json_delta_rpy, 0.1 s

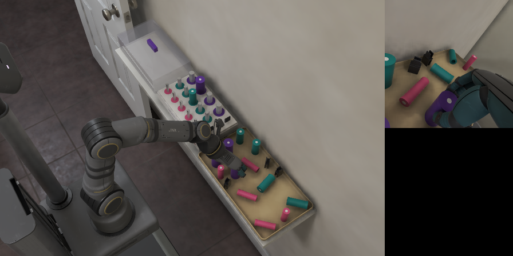R 469 -123 56, 25 6 -97, 24 -97 0, 28, tips 13 19 104, 18 59 105, 3 59 105. Base. Camera 12 -651 1347, 28 48 -83, 83 -56 -4

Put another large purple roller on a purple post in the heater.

{"arm": {"position": {"x": 0.1, "y": 0.2, "z": 13.0}, "rotation": {"roll": 0.5, "pitch": -0.1, "yaw": 1.0}, "grip": 0.16}}
